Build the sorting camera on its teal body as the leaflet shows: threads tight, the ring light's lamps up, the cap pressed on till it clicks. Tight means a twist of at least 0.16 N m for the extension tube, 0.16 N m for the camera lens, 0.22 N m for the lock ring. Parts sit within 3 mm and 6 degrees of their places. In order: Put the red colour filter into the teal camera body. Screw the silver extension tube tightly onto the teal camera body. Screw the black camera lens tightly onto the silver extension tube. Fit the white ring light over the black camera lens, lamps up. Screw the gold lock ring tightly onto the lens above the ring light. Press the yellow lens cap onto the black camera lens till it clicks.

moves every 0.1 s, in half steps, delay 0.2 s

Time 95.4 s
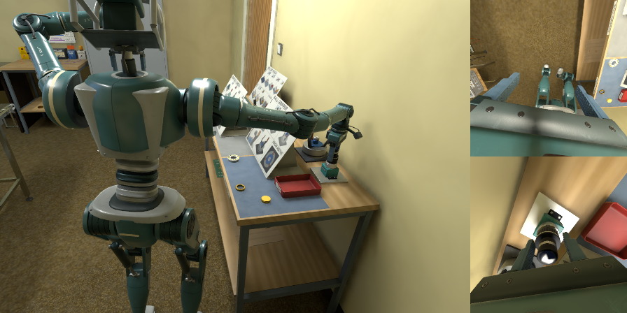C529 R612644513500600500455500411055e557582462 L391565543500600501600500491110e325522508

R500500500500394500500
R500500500500400500500
R500500500500438500500
R500500500500478500500
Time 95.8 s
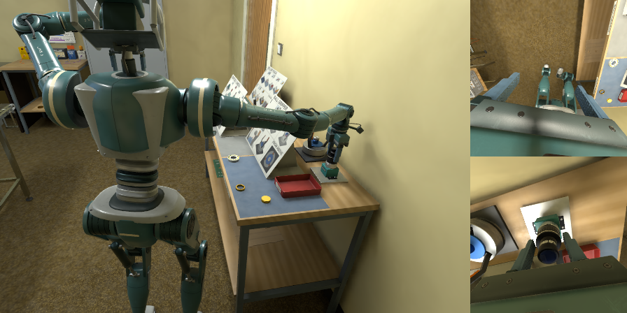C529 R612644513500600500534500406055e557582462 L391565543500600501600500491110e325522508

hold
R500500500500500500494
hold
hold
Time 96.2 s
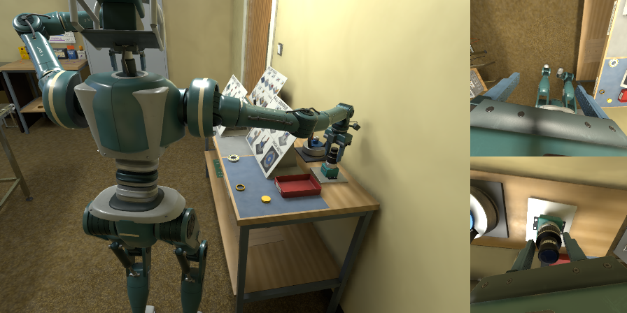C529 R612644513500600500551500414055e557582462 L391565543500600501600500491110e325522508

R500500500500502500494
hold
R500500500500500500494
hold
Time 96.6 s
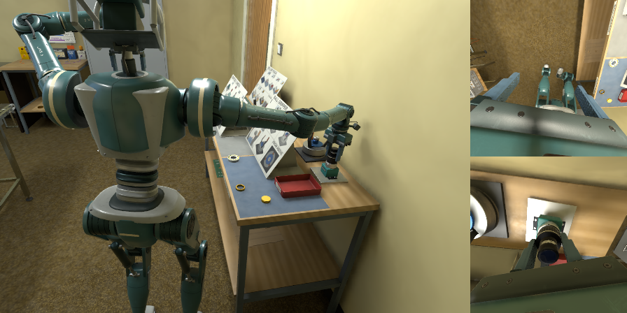C529 R612644513500600500550500414046e557582462 L391565543500600501600500491110e325522508

R500500500500500500494
R500500500500508500500
R500500502500546500500
R500500502500586500500e498508502
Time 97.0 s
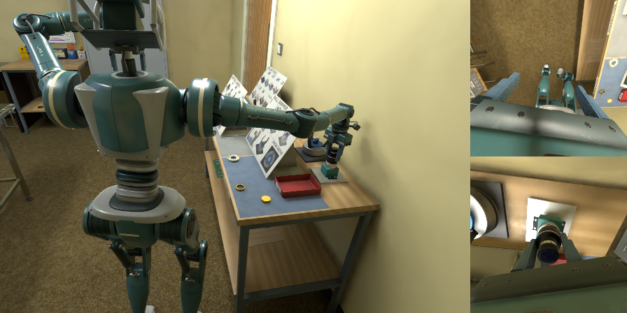C529 R612644513500600500548500412045e557582462 L391565543500600501600500491110e325522508

R500500500500602500500
R500500500500606500500
R500500500500608500500
R500500500500608502500
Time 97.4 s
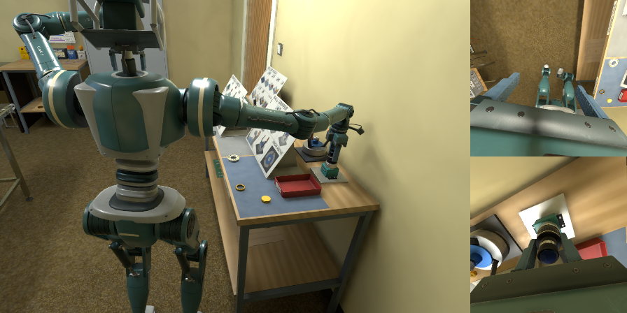C529 R612644513500600500479500402045e557583462 L391565543500600501600500491110e325522508

R500500500500608502500
R498500498500608500500
R498500498500606500500
R498500498500608502500
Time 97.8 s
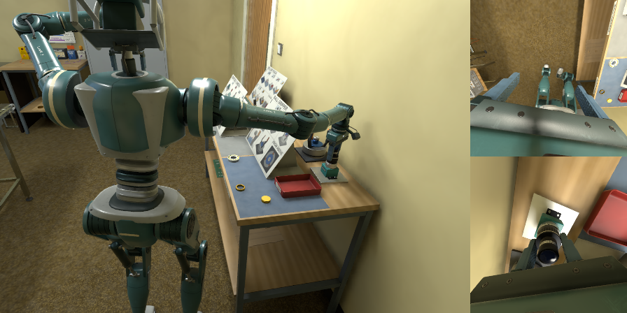C529 R612644513501600500414500449045e557583462 L391565543500600501600500491110e325522508

R498500498500608502500
R498500498502608502500
R496500497502608502500
R496500497500598502500
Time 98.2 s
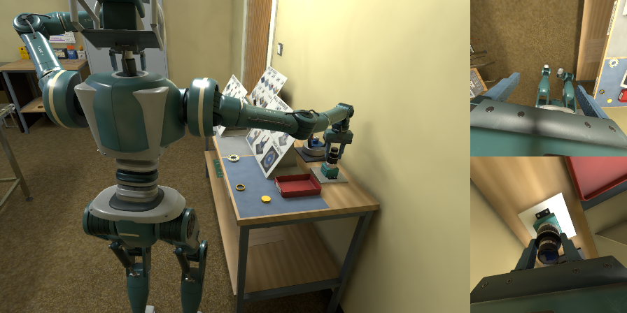C529 R613644513501600500404501528045e557583462 L391565543500600501600500491110e325522508

R496500497500562502500
R496500497500522502500
hold
hold
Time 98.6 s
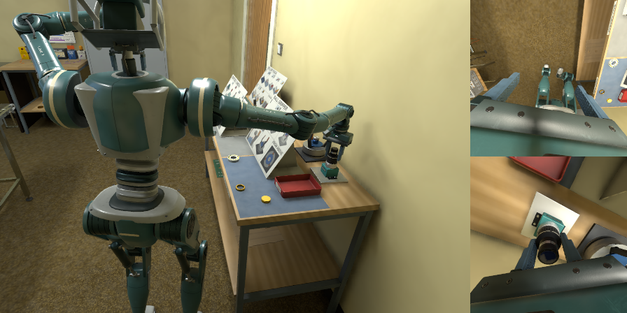C529 R613644513501600500428501569045e557583462 L391565543500600501600500491110e325522508

R496500497500500502510
hold
R496498499
hold
R500500500500474500500e498508500
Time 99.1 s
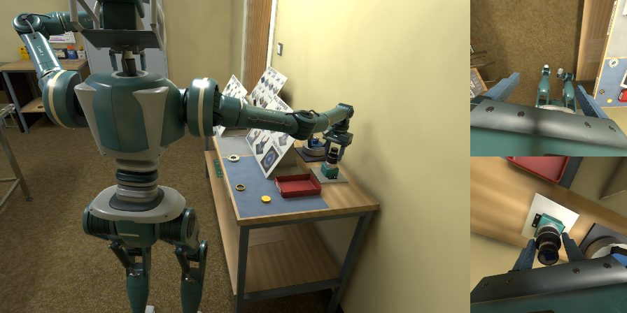C529 R612644513500600500428500570055e557583462 L391565543500600501600500491110e325522508

R500500500500432500500
R500502500500402500500
R500500500500392500500
R500500500500392500500
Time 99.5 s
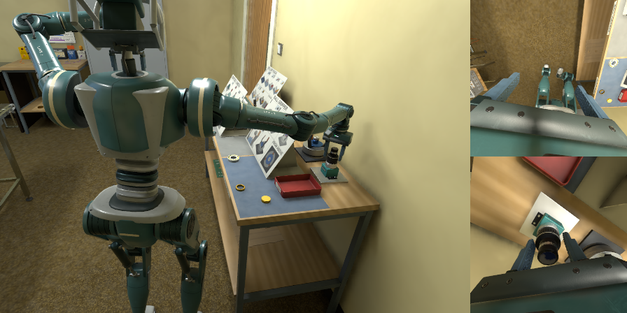C529 R612644513500600500409500542055e557584462 L391565543500600501600500491110e325522508

R500500500500392500500
R500500500500394500500
R500500500500392498500
R500500500500392498500
